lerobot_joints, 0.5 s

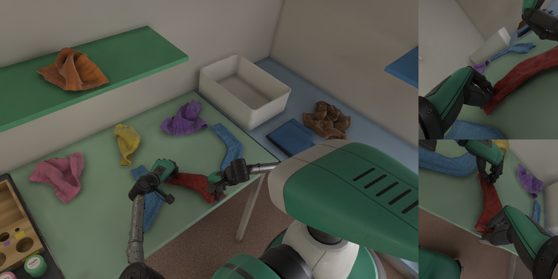R joints 53 37 -62 123 33 -97 71, 425 -66 39, -20 2 -98, 98 -6 -20, 0, tips 15 36 126, 20 51 126, 4 50 126, -13 47 121, -28 49 109. L joints 61 28 -64 68 -62 36 111, 613 -9 18, 18 -47 -86, -33 80 -51, 0, tips 15 -42 123, 21 -55 126, 4 -53 125, -13 -49 122, -27 -51 109. Torso joints 214. Base. Camera 12 437 1015, 48 -50 -72, -65 -76 9
{"right_j1.pos": 52.9, "right_j2.pos": 37.0, "right_j3.pos": -61.8, "right_j4.pos": 122.8, "right_j5.pos": 32.6, "right_j6.pos": -97.4, "right_j7.pos": 70.7, "right_grip.pos": 0, "right_thumb_x.pos": 14.7, "right_thumb_y.pos": 35.7, "right_thumb_z.pos": 125.9, "right_index_x.pos": 20.4, "right_index_y.pos": 51.2, "right_index_z.pos": 125.9, "right_middle_x.pos": 4.5, "right_middle_y.pos": 49.8, "right_middle_z.pos": 126.0, "right_ring_x.pos": -12.7, "right_ring_y.pos": 46.9, "right_ring_z.pos": 121.2, "right_little_x.pos": -28.1, "right_little_y.pos": 49.1, "right_little_z.pos": 109.4, "left_j1.pos": 60.6, "left_j2.pos": 27.7, "left_j3.pos": -63.6, "left_j4.pos": 67.9, "left_j5.pos": -62.4, "left_j6.pos": 35.9, "left_j7.pos": 110.6, "left_grip.pos": 0, "left_thumb_x.pos": 15.0, "left_thumb_y.pos": -42.1, "left_thumb_z.pos": 123.1, "left_index_x.pos": 20.7, "left_index_y.pos": -54.7, "left_index_z.pos": 125.6, "left_middle_x.pos": 4.0, "left_middle_y.pos": -53.1, "left_middle_z.pos": 124.9, "left_ring_x.pos": -12.6, "left_ring_y.pos": -48.8, "left_ring_z.pos": 121.9, "left_little_x.pos": -27.2, "left_little_y.pos": -50.9, "left_little_z.pos": 109.0, "t1.pos": 214.0, "forward.pos": 0.0, "left.pos": 0.0, "turn_left.pos": 0.0}

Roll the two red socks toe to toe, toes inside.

{"right_j1.pos": 56.3, "right_j2.pos": 31.0, "right_j3.pos": -56.5, "right_j4.pos": 108.0, "right_j5.pos": 49.2, "right_j6.pos": -102.6, "right_j7.pos": 62.8, "right_grip.pos": 0, "right_thumb_x.pos": 17.0, "right_thumb_y.pos": 57.4, "right_thumb_z.pos": 118.1, "right_index_x.pos": 19.7, "right_index_y.pos": 40.1, "right_index_z.pos": 121.8, "right_middle_x.pos": 4.8, "right_middle_y.pos": 44.1, "right_middle_z.pos": 123.2, "right_ring_x.pos": -12.7, "right_ring_y.pos": 46.8, "right_ring_z.pos": 121.2, "right_little_x.pos": -27.9, "right_little_y.pos": 49.9, "right_little_z.pos": 109.4, "left_j1.pos": 60.6, "left_j2.pos": 27.5, "left_j3.pos": -63.6, "left_j4.pos": 67.6, "left_j5.pos": -62.3, "left_j6.pos": 36.1, "left_j7.pos": 110.4, "left_grip.pos": 0, "left_thumb_x.pos": 15.3, "left_thumb_y.pos": -38.9, "left_thumb_z.pos": 123.8, "left_index_x.pos": 21.1, "left_index_y.pos": -54.2, "left_index_z.pos": 125.2, "left_middle_x.pos": 4.0, "left_middle_y.pos": -53.2, "left_middle_z.pos": 124.2, "left_ring_x.pos": -12.6, "left_ring_y.pos": -48.7, "left_ring_z.pos": 121.9, "left_little_x.pos": -27.5, "left_little_y.pos": -51.3, "left_little_z.pos": 109.0, "t1.pos": 213.8, "forward.pos": 0.1, "left.pos": -0.1, "turn_left.pos": 0.0}
